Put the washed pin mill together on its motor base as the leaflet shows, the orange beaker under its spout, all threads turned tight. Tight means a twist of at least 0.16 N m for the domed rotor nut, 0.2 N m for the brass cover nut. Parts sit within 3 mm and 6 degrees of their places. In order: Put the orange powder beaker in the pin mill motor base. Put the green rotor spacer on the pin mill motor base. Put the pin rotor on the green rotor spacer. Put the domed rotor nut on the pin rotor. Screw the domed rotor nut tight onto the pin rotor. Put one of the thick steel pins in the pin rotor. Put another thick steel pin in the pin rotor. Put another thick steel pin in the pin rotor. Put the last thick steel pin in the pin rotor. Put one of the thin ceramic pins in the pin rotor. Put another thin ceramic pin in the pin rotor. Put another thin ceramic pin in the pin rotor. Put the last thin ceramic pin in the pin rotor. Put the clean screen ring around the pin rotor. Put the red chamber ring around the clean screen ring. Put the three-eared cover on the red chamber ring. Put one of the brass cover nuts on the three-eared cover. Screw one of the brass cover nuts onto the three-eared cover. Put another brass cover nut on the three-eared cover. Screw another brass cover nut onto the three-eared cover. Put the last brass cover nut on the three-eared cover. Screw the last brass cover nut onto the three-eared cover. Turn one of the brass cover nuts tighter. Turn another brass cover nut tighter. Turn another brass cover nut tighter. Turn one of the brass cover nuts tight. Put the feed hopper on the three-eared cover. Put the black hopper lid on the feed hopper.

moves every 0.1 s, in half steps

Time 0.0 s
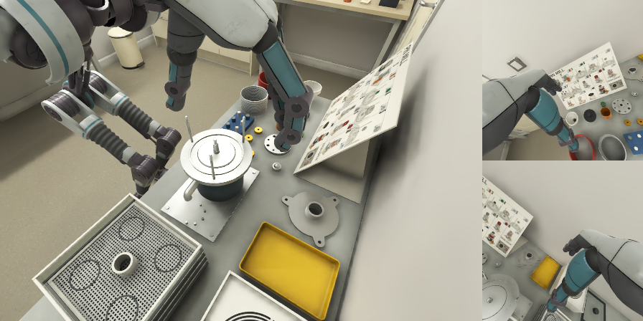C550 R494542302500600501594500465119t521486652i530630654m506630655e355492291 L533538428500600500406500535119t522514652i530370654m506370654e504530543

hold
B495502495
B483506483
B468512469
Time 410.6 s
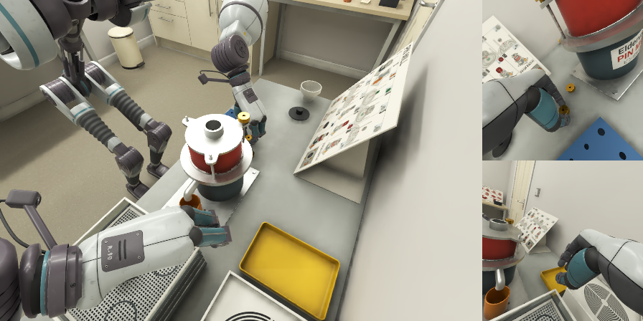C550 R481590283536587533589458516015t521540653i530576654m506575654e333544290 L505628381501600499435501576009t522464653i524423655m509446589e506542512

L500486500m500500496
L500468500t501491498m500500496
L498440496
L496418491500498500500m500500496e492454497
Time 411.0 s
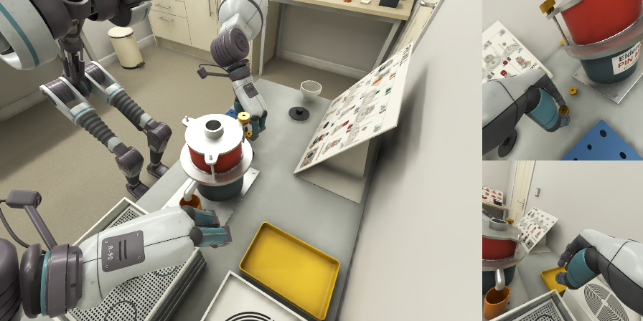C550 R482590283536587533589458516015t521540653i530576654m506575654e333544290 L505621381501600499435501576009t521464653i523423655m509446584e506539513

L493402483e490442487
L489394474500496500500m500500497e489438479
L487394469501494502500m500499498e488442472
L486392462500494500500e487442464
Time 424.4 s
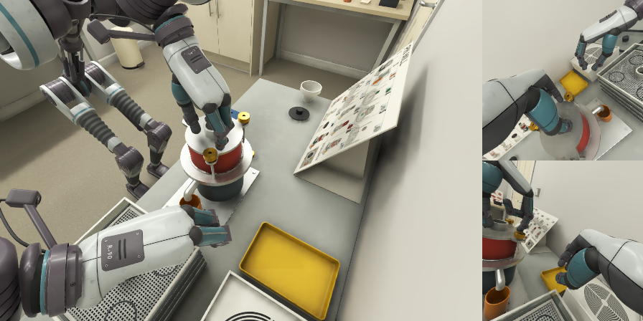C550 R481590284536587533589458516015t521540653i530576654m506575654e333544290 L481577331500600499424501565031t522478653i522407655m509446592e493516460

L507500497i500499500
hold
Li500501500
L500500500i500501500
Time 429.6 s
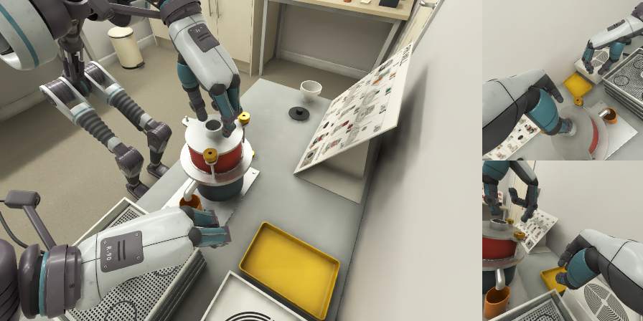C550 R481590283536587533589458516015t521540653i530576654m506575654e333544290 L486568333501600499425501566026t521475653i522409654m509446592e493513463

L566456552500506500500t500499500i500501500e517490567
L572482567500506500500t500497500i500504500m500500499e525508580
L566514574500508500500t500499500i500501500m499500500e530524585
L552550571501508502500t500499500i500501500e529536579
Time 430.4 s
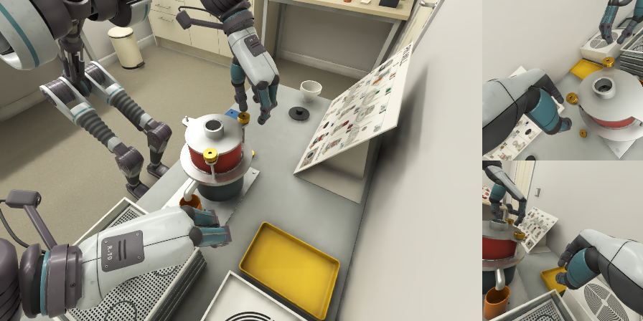C550 R481590283536587533589458516015t521540653i530576654m506575654e333544290 L505582357501600499432501573024t522473653i522411654m508446593e503523492

L506602534500508500500e515554531
L501596528e512544528
L499586522500504500500e509540516
L498570516
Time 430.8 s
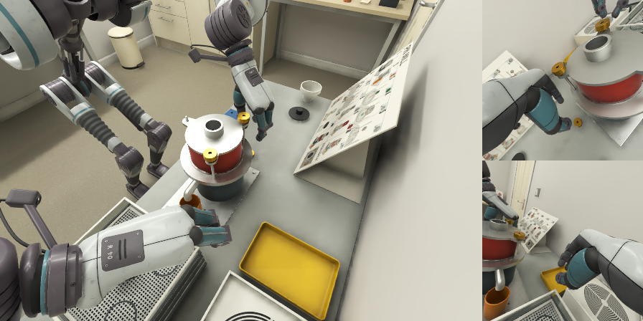C550 R482590283536587533589458516015t521540653i530576654m506575654e333544290 L505604364501600499435501576024t522473653i522411654m508446593e506534497

L498552512
L499526507
L499510503
hold
hold
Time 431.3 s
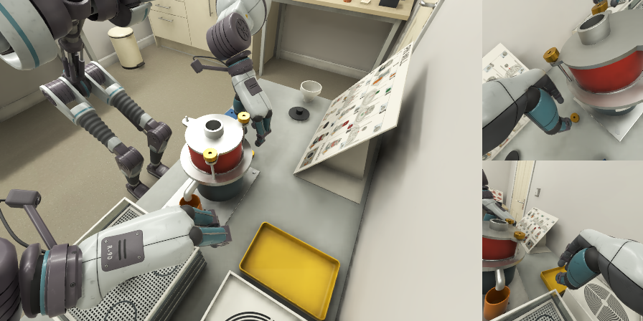C550 R482590283536587533589458516015t521540653i530576654m506575654e333544290 L505610365501600499435501576024t522473653i522411654m508446593e506538499

L500518500
L500538500500498500500e502516495
L502556499e503526492
L501558497500496500500e503526492
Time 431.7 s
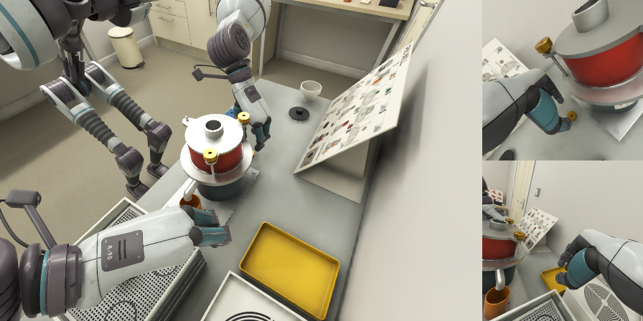C550 R482590283536587533589458516015t521540653i530576654m506575654e333544290 L505616365501600499434501576024t522473653i522411654m508446593e507541498

L500556500
L500542500
L498532501
L500520500t500499500
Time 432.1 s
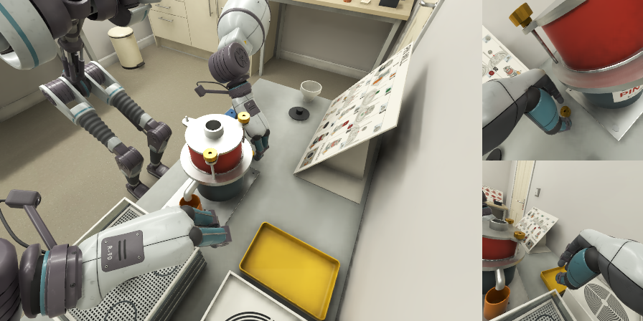C550 R482590283536587533589458516015t521540653i530576654m506575654e333544290 L505626365501600500433501575024t522473653i522411654m508446593e507546496

L500510500500502500500t500495500i501504500
L500504500500504500500t500492500i501508500
L500500500500504500500t500490500i501510500
Lt500489500i501511500
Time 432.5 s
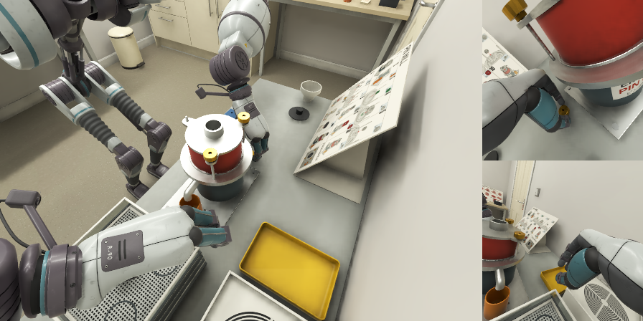C550 R481590283536587533589458516015t521540653i530576654m506575654e333544290 L505627364501600500435501576013t522466653i523418655m508446593e507547496

Lt500499500i500501500
Lt500496499i500503499m501500497
Lt501493497i501507497m501501496
Li501507498m500500496
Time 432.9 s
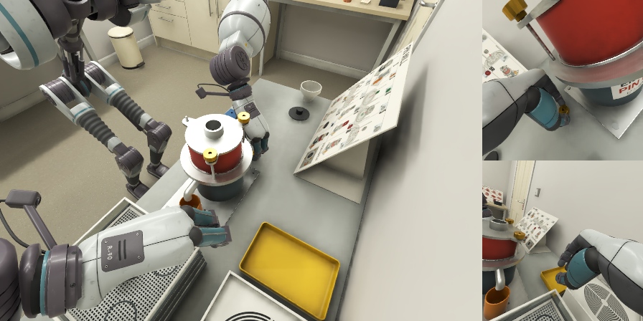C550 R481590283536587533589458516015t521540653i530576654m506575654e333544290 L505627365501600500435501576010t521463653i523420655m509446591e507547496

Lt501491498i501509498m500500496
Lm500500496
L500496500m500500496
L500486500i501508498m500500496
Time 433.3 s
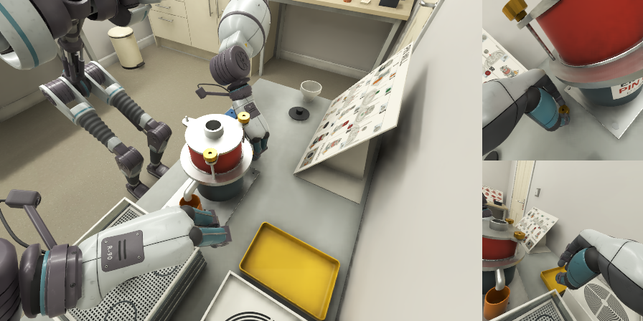C550 R481590283536587533589458516015t521540653i530576654m506575654e333544290 L505627365501600500435501576009t521463653i523421654m509446585e507547496

L498472501e499480503
L492450506m500500496e498466510
L483428511500498500500e496458517
L474410515500494500500e494450518
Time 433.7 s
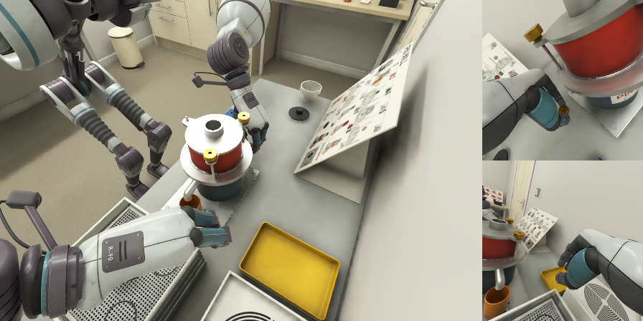C550 R482590283536587533589458516015t521540653i530576654m506575654e333544290 L504620365501600499435501576009t521463653i523421654m509446581e507541498

Re500502500 L463402516500492500500m500498498e491444510
L455398511501492502500e489442500
L452396505501492502500e487438495
L452400499502492499500e486438487
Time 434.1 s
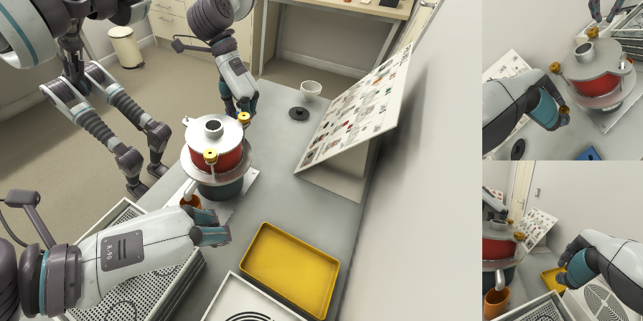C550 R482589283536587533589458516015t521540653i530576654m506575654e333543290 L496599368500600499431501572010t521463653i523421654m509444579e505529500

L450402491502492499500e483438475
L448400481503492501500e481438467
L447404473503492501500e479440455
L440414460500492500500e474442439
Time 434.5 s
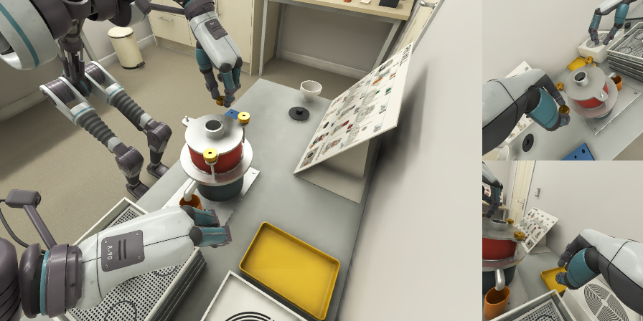C550 R482590283536587533589458516015t521540653i530576654m506575654e333544290 L484576365500600499426501568010t521463653i523421654m509444579e501517494

L435428449500492500500e470442430
L434458441500494500500
L437490440500496500500
L454518452
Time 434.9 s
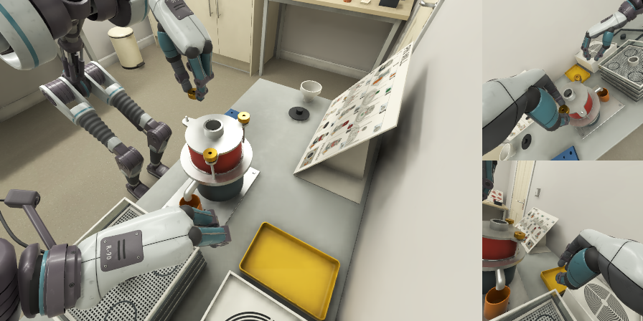C550 R481590283536587533589458516015t521540653i530576654m506575654e333544290 L472566355500600499423501564010t521463653i523421654m509444579e496509478

L470532469e490502456
L486534487500500500500e497506477
L494526496
hold
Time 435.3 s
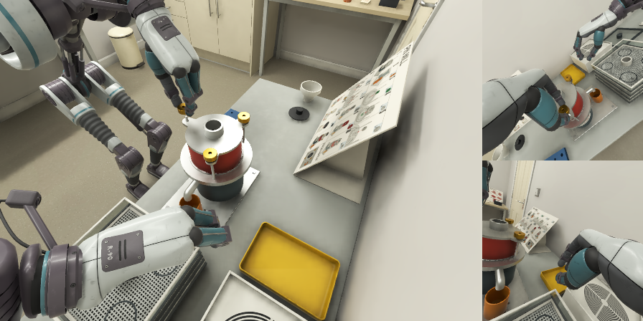C550 R482590283536587533589458516015t521540653i530576654m506575654e333544290 L466573349501600500423501564010t521463653i523421654m509444579e495510471

L501506502
hold
L500500500
hold
L500500500498500501500
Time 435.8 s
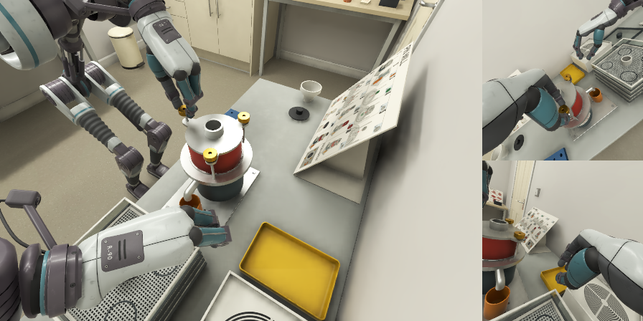C550 R481590283536587533589458516015t521540653i530576654m506575654e333544290 L466573349501600499423501564010t521463653i523421654m509444579e495511472

L502502499
L502504499
L500506500
L500506500
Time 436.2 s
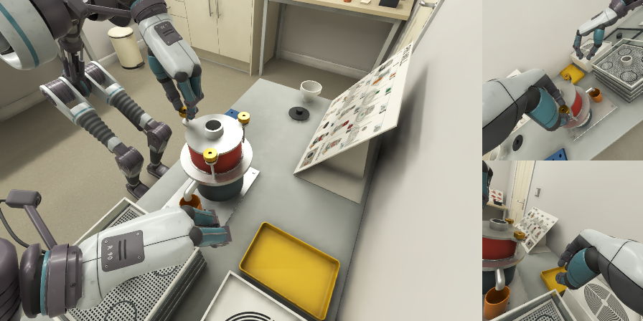C550 R482590283536587533589458516015t521540653i530576654m506575654e333544290 L467575349500600499423501564010t521463653i523421654m509444579e495511472

L500506500
L500506500
L500508500t503491498
L500508500
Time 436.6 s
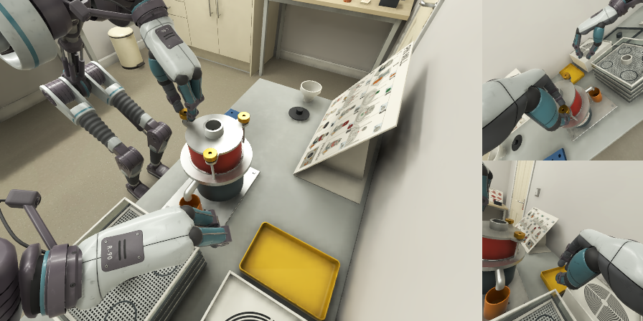C550 R481590283536587533589458516015t521540653i530576654m506575654e333544290 L467576349500600499423501564010t521463653i523421654m509444579e496512472

L500508500
L500508500
L500508500
hold
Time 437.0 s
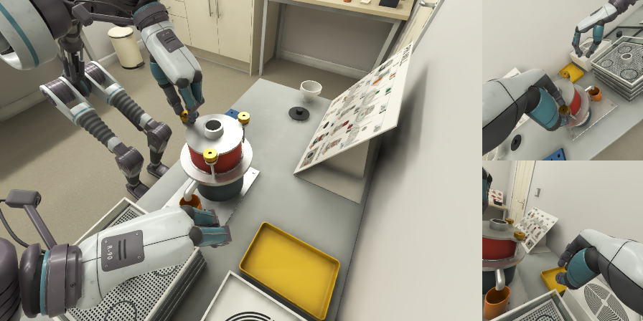C550 R481590284536587533589458516015t521540653i530576654m506575654e333544290 L467577349500600499423501564010t522463653i523421654m509444579e496513472

L500500500
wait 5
L499500498501502502500t501493498i501506498
L499500498501504502500t500497499i500503499
L499500498498502501500t500501500i500500501
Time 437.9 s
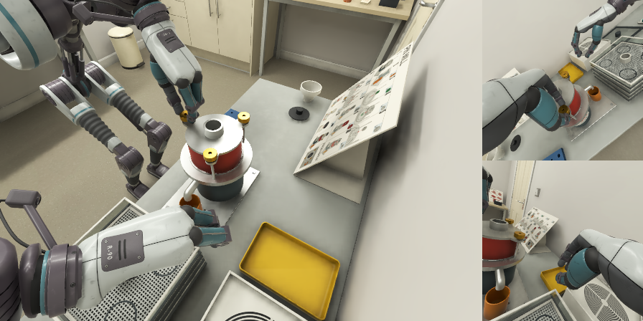C550 R482590283536587533589458516015t521540653i530576654m506575654e333544290 L467577349499600499424500565010t522463653i523421654m509444579e496514472

L499500498498498501500i500499500
L500500500500498500500
L500500500500502500500t500501500i500499499
Lt501502500i500498500
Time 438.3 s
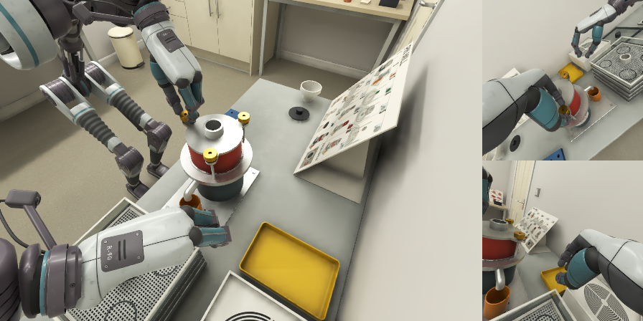C550 R481590283536587533589458516015t521540653i530576654m506575654e333544290 L467577349499600498424501565012t522465653i523419654m509444579e496514472

L500500500500502500500t500507500i499494500m500501503
Lt500509500i499491500m500501507
Lt499510500i498490500m500500507
Li499493500m500500508
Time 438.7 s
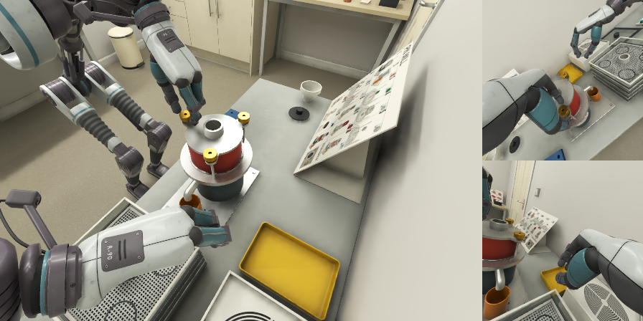C550 R481590283536587533589458516015t521540653i530576654m506575654e333544290 L467577349499600498424501565026t522474653i522410654m509445585e496514472

L495500504m500500507
L483498516m500501506
L473496518
L470496506
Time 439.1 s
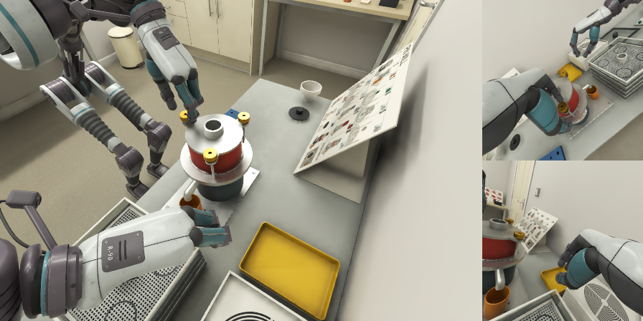C550 R482590283536587533589458516015t521540653i530576654m506575654e333544290 L463577351500600498424501565031t521477653i521406654m509446592e496513473

L464498496
L452500499i501505500e486482478
L455500512i501507500e492486491
L477500534i501508500e499492513
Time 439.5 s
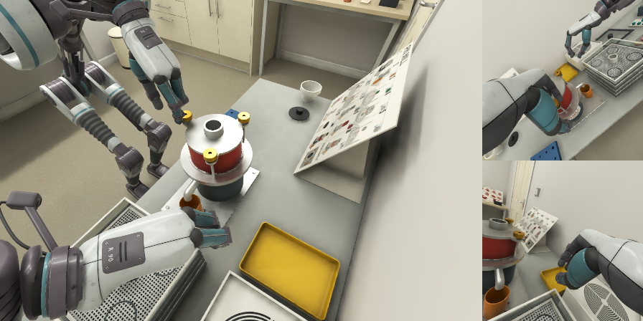C550 R481590283536587533589458516015t521540653i530576654m506575654e333544290 L455577352500600498424501566031t521477653i522406655m509446593e495511470

L505500543i500502500
L530500539
L545500524i499497500
L555502507i499495500
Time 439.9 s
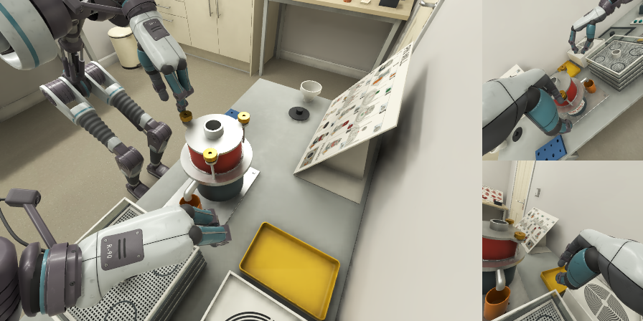C550 R481590284536587533589458516015t521540653i530576654m506575654e333544290 L459577360500600498425501566027t521477653i523413654m509446593e497512478

L547502487i498492501
L523502466i499492501e496500480
L493502457i500499500e490494461
L470500461e484488452
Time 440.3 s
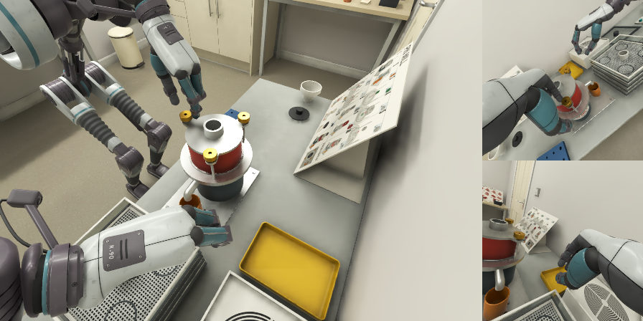C550 R482590284536588533589458516015t521540653i530576654m506575654e333544290 L465577356499600498424500565031t521477653i521405655m509446593e497513476

L456500473i500503500e486492458
L447500492i501506500e486490467
L453500513i501508500
L477498534i501509499
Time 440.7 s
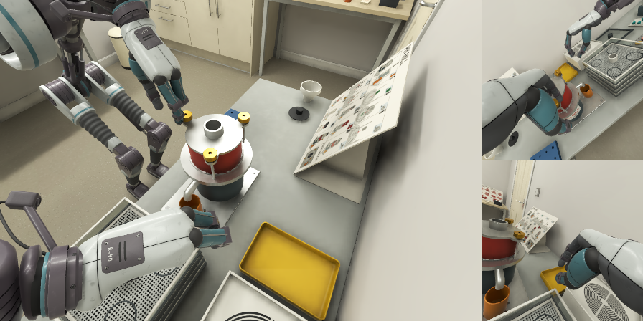C550 R481590283536587533589458516015t521540653i530576654m506575654e333544290 L455577352500600499424501565031t521477653i522406655m509446593e495511470

L507498543i500503499
L530500539i500499500
L543502525i499496501
L553502508i499494501e510506533
